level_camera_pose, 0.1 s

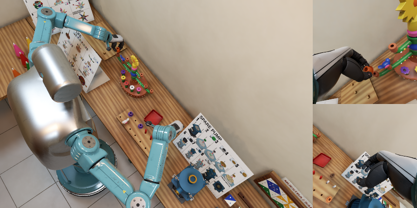R 191 1163 433, 0 100 0, 77 0 64, 34, tips 15 22 124, 21 71 125, 4 71 126. L -120 1313 1049, 0 100 1, -77 0 -64, 16, tips 15 -30 124, 21 -62 125, 4 -60 126. Base. Camera 1532, 9 89 45, 100 -10 0
R548791358500600500577500564034t500500500i500500500m500500500 L470828512500600501423500436016t500500500i500500500m500500500 B500500500

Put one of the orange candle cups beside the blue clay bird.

Ri500499500 L470831512501600501423501436001t500493499i500504499m500503499
